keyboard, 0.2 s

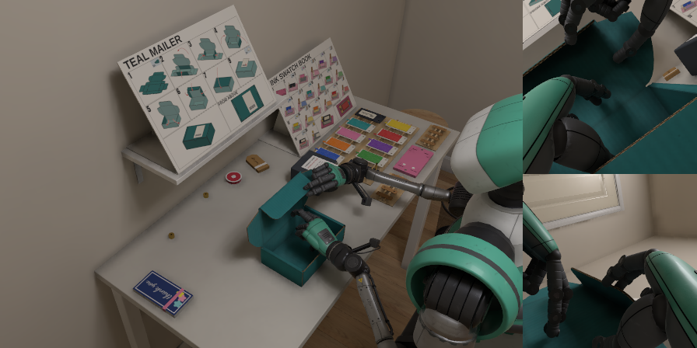R 121 958 1050, -91 21 -35, 4 -81 -58, 58, tips 8 10 124, 25 81 125, 6 85 126, -10 40 66, -21 39 59. L 113 1058 992, -45 68 58, 41 73 -54, 96, tips 15 7 123, 24 -106 124, 6 -107 125, -10 -40 66, -21 -39 59. Base. Camera 1112, -1 64 76, 100 1 0

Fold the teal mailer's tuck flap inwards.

R> f1 z2 thumb 4 3 0 index 0 -1 0
